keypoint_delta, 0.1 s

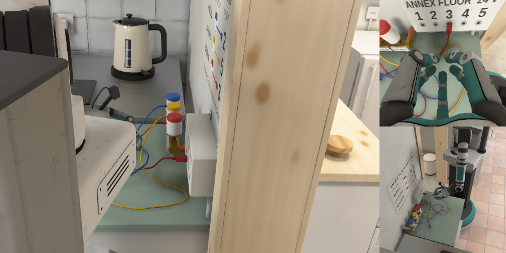R -108 500 836, 79 59 16, -42 71 -57, 27, tips 0 -21 147, 20 -6 147, 13 17 147, -13 18 147, -21 -6 147. Base. Camera 625, 3 46 89, 100 -6 0

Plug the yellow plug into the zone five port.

R496490497470539518471527493t500501501i500500500m500499500r500500500l500500500 B500500500
